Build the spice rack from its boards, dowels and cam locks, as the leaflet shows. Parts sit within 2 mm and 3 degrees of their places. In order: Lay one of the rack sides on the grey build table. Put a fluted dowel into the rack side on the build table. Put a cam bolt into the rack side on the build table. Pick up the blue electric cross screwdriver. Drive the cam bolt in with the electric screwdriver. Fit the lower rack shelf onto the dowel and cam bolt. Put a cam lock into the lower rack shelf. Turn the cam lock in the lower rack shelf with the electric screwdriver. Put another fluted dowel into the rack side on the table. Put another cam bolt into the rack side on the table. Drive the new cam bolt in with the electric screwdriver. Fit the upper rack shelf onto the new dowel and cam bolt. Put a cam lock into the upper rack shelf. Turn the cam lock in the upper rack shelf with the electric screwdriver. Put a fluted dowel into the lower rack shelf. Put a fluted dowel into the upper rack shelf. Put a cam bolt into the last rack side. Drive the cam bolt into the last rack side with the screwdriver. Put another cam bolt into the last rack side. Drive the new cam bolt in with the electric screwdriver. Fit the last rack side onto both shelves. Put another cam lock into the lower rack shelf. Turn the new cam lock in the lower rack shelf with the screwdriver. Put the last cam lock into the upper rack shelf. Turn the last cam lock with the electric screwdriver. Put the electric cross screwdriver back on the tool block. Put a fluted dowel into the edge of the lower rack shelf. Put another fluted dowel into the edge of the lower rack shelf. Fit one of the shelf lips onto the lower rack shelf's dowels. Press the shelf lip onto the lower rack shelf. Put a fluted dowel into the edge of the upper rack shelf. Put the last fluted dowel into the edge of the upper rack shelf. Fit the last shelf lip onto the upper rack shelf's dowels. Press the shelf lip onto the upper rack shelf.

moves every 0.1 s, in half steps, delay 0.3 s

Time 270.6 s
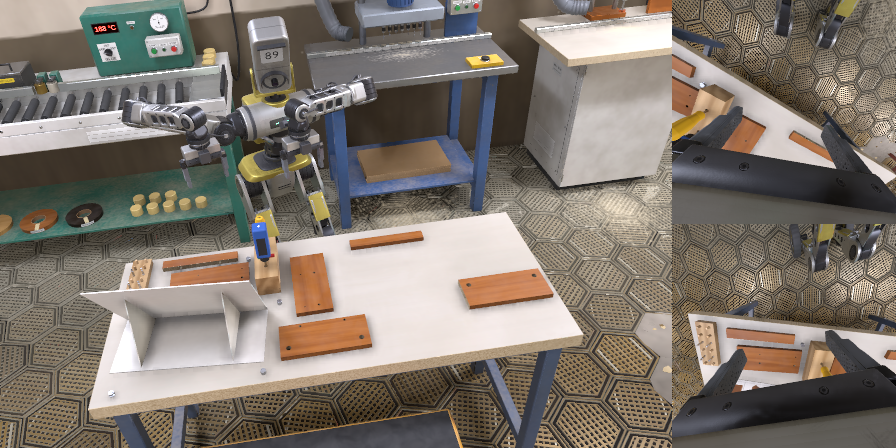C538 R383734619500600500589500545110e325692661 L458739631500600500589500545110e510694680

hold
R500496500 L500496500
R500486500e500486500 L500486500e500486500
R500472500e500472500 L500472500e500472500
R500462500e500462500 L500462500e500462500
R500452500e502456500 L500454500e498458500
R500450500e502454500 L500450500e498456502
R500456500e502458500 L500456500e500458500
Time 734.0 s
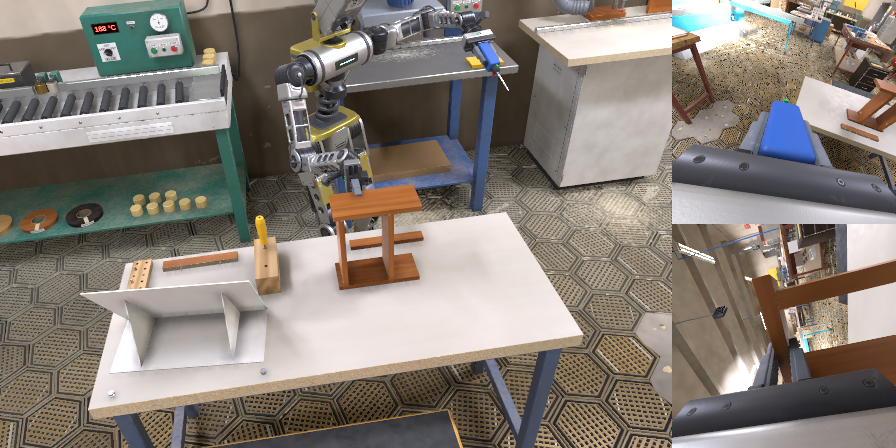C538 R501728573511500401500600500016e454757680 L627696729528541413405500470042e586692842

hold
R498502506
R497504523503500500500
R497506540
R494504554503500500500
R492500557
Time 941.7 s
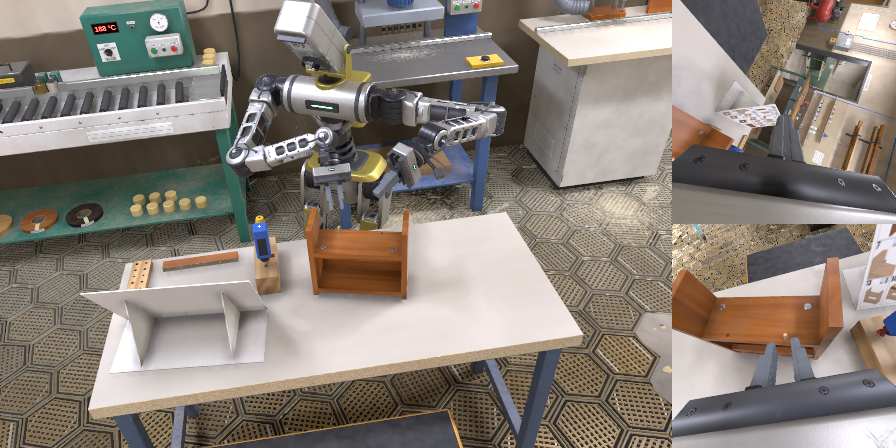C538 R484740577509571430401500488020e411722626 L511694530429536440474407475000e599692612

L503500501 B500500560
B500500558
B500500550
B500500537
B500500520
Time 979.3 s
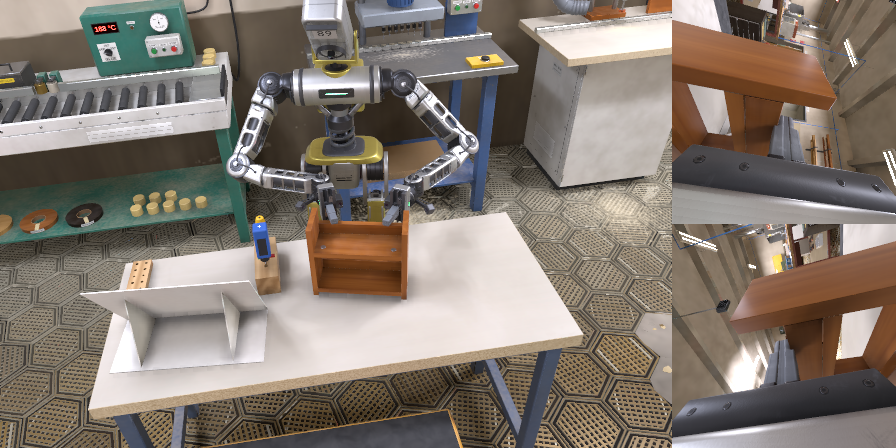C538 R482742568519494402501600494000e404741646 L518742562452496412501400505000e594744662

R500468500 L500470500
hold
hold
hold
hold
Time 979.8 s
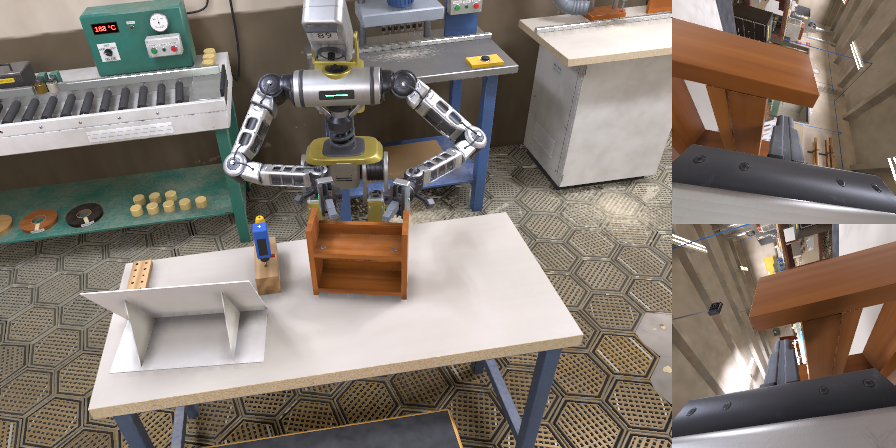C538 R482738567519500402500600500000e403738643 L518738562452500412500400500000e599736658

hold
R500504500
L500504500
hold
hold
hold
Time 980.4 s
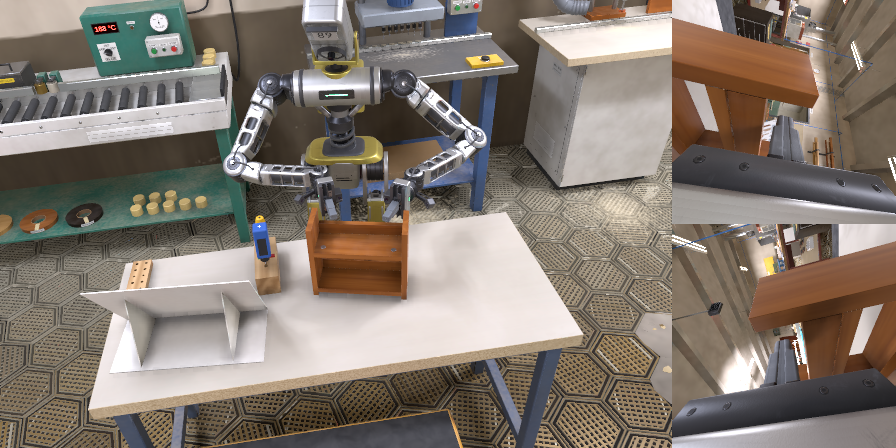C538 R482739567519500402500600500000e403738643 L518738562452500412500400500000e599736658

R500512502 L500512500
R500524502 L500522500
R502528500 L498526500
R502528500 L498526500
R500526500 L500528500
R500534500 L500536500
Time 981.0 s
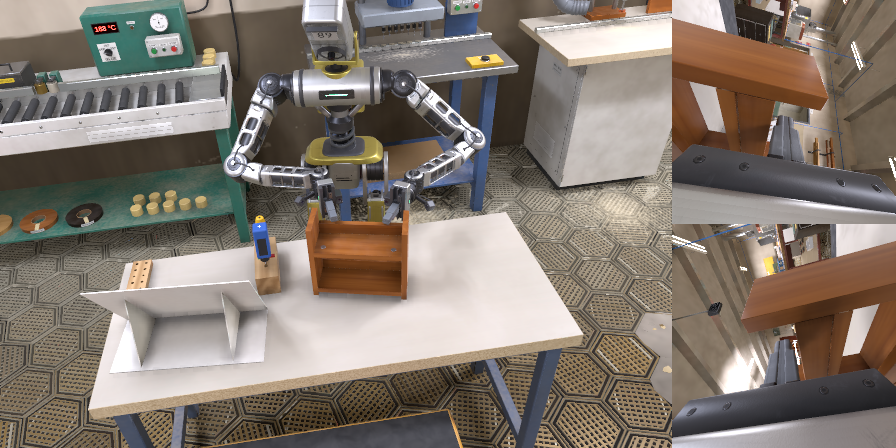C538 R482740568519500402500600500000e403739644 L519740562452500412500400500000e598738659

R500538500 L500540500
hold
hold
R500558500 L500550500
R500574500 L500558500e494512511
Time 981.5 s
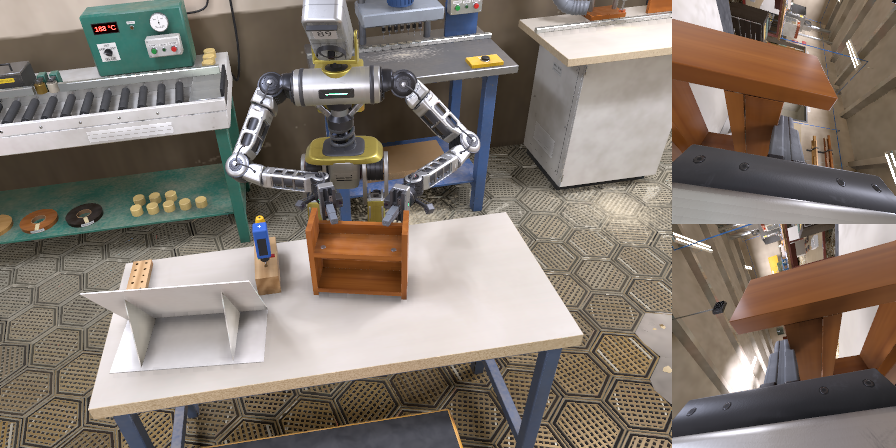C538 R482743568519496402501600496000e404741645 L518742562452496412501400504000e595743661

R500578498 L500560498
L500560498
hold
R500574498 L500556498
R500548498 L500538498
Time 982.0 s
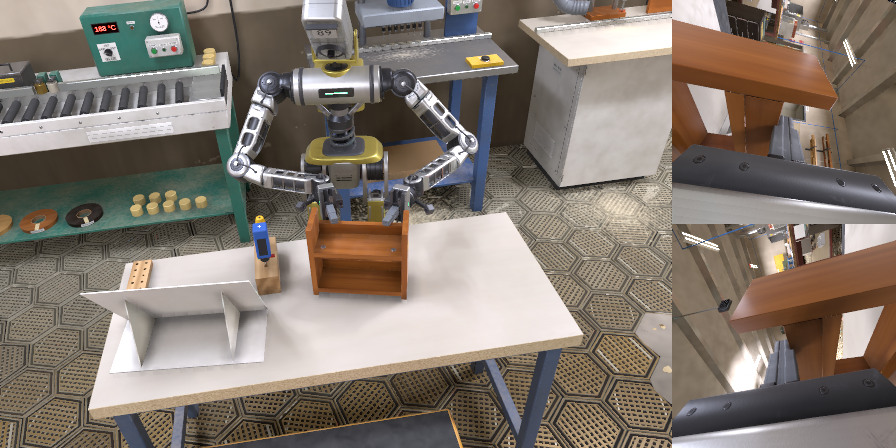C538 R482742568519492402501600492000e405741646 L518742562452495412501400506000e593744662

R500518498 L500516498
R500494498e490484489 L500494498
R500474500 L500476500
R500470502 L500472500
L500488502
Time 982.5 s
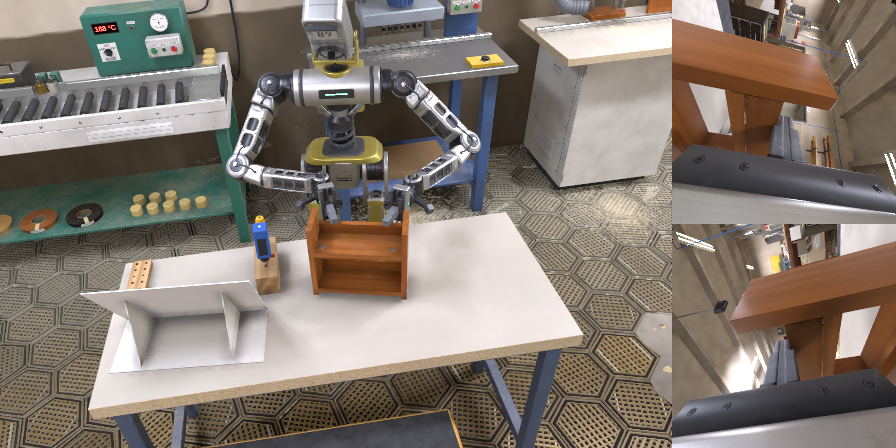C538 R482743568519495402500600495000e404741645 L518742562452496412501400504000e596741660

hold
hold
R504500524 L504500522
R506494546502500500500 L507494541500502500500
R501468542512500502500 L507472541502506498500
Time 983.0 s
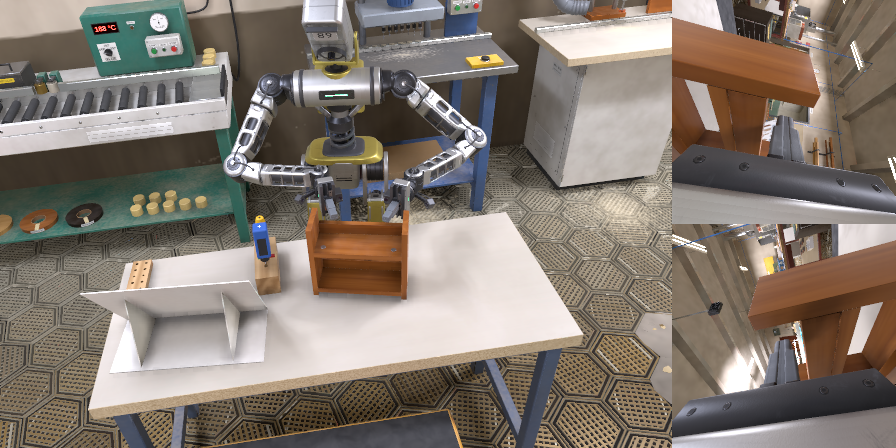C538 R482739568519500402500600500000e403739644 L518738562452500412500400500000e599736658

R491442522523498504500 L507452527506506497500
R474430490529496505500e474436468 L513436496511504494500
R463430472529496503500e466424469 L521432470513502492500
R474454478518496501500 L516456475
R493486493 L505488491
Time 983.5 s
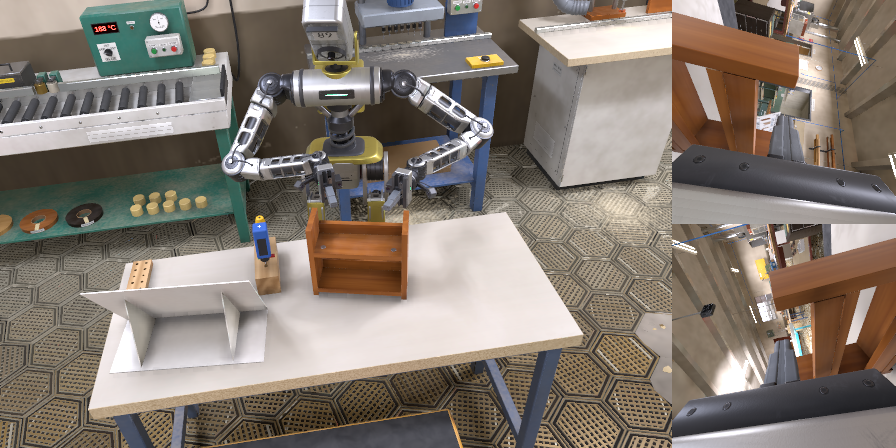C538 R482733575520507402499600507000e401736643 L520734569450501414499400499000e605728661

L500500500
L500500500
R493498497502500500540 L504496497502500500540
R462470488511498502540 L522472488507496495540
R428440480521494505540 L543448479515494491540
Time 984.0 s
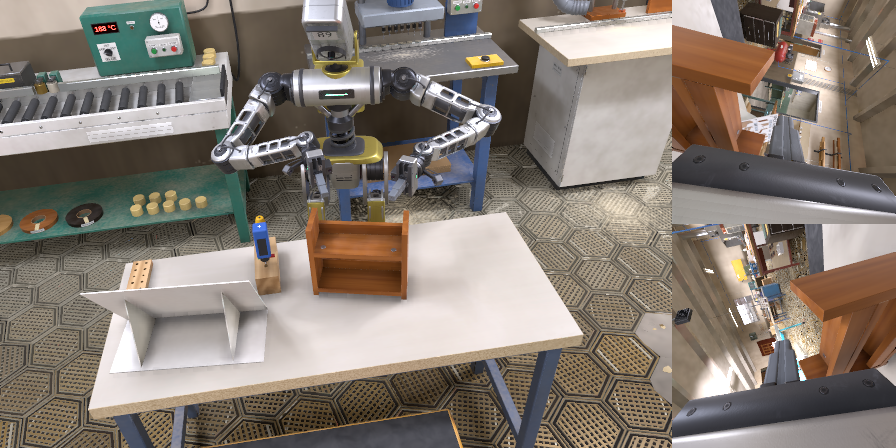C538 R477721571522524405497597523000e396726639 L523723566449509415495400492000e608717656

R406434485521492503529 L554442481517494491529
R395440491518492501500 L561446488517494491500
R388450499514492502500 L564452493517496491500
R385458503508490501500 L565454499517496493500
R384470507504490499500 L566456507517498495500
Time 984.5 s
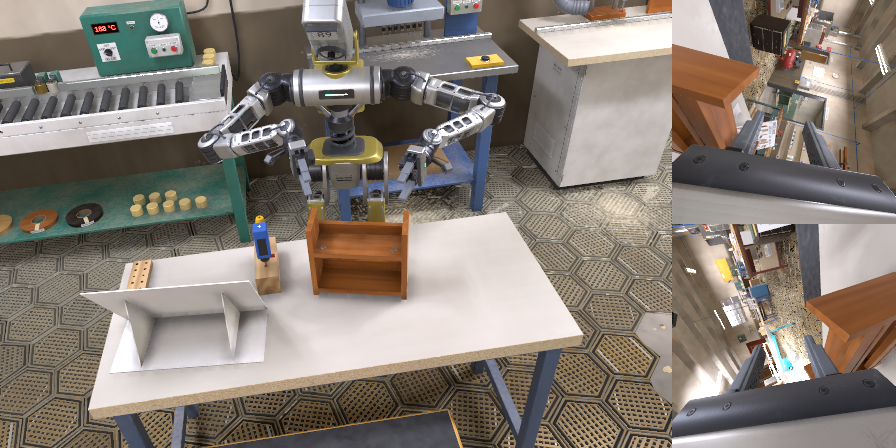C538 R463711568525535410494594534060e385714642 L531714562453519414491402483060e612704656

R380474512502490500500 L571458514515502495500
R382480520498492500500 L573460524510504498500
R383482528494494499500 L570464531504506501500
R392484534494496499500 L558474529
R403482537494498499500 L540482524500504502500
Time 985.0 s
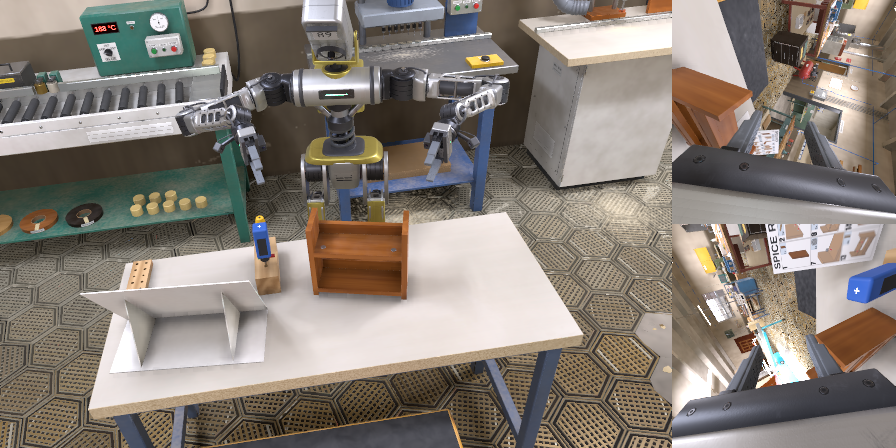C538 R431700569532542415490591541060e366702665 L550700563457535417485406468060e616694665

R422484533496500501500 L522492512
R446490527498502500500
R474496515 L500502500
R492500503500500500500
hold
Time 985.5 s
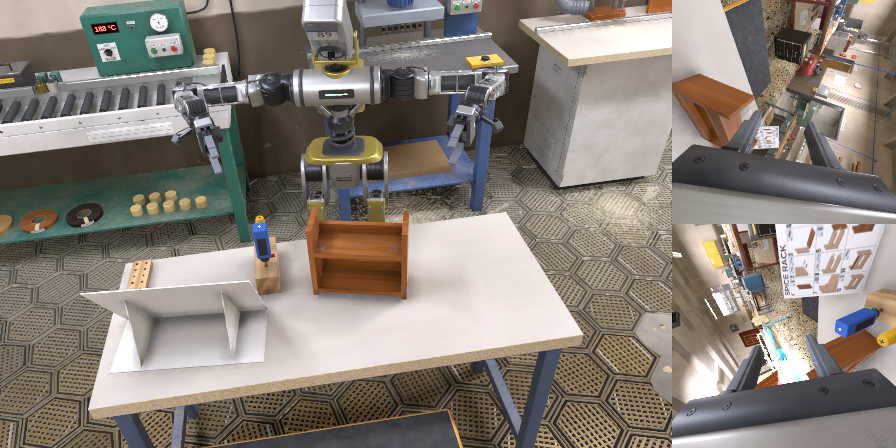C538 R402695579535537414489593535060e359693691 L564694569454536419485407467060e619692677

hold
hold
R500500500
hold
hold
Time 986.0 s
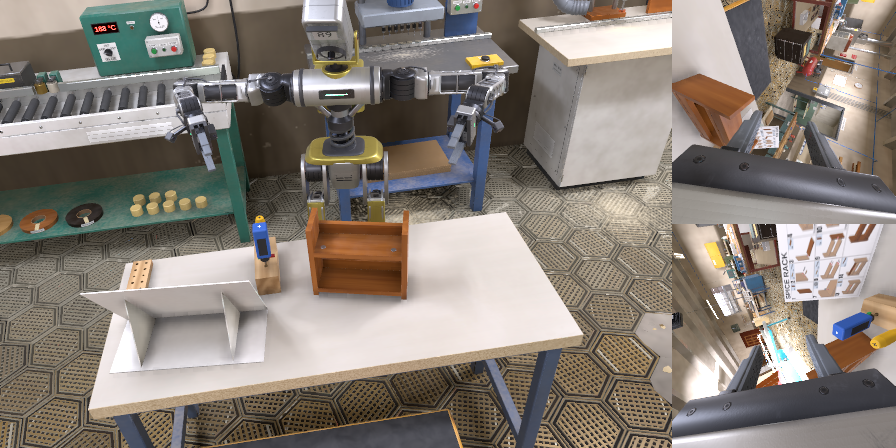C538 R399694580535536413489593535060e359692695 L564694569454536419485407467060e619692677

hold
hold
hold
hold
hold
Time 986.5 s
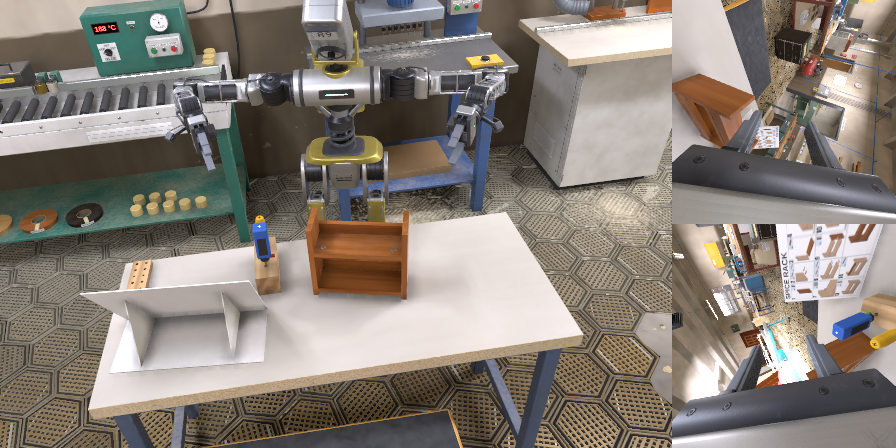C538 R399694580535536413489593535060e359692695 L564694569454536419485407467060e619692677

done
